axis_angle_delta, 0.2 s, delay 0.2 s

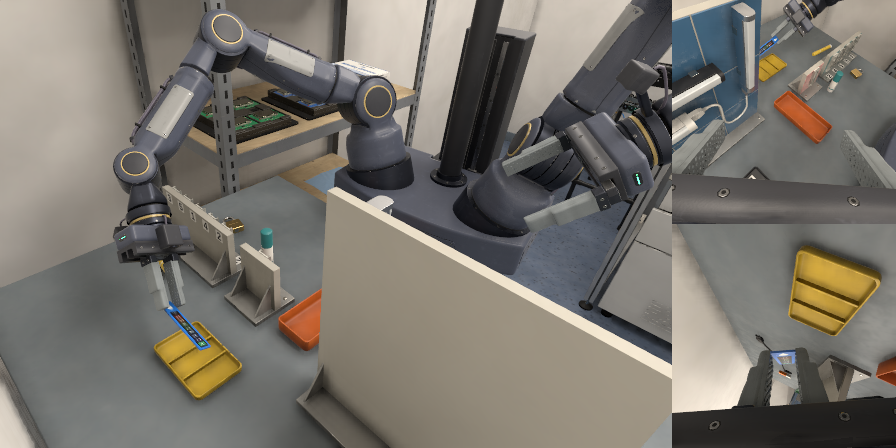R 645 -181 116, 36 69 -63, -88 1 -48, 21. L 379 228 359, 37 -70 -61, -85 -52 8, 110. Base. Camera 912 297 625, -69 -45 -57, -58 81 6

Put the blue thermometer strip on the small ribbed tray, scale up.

right position: -0.4 -0.3 -3.6; rotation: 0.50 0.85 -0.13 17.1; gripper: 1.4
left position: 0.0 0.0 0.0; rotation: -0.53 -0.83 -0.17 0.1
base: 0.0 0.0 0.0
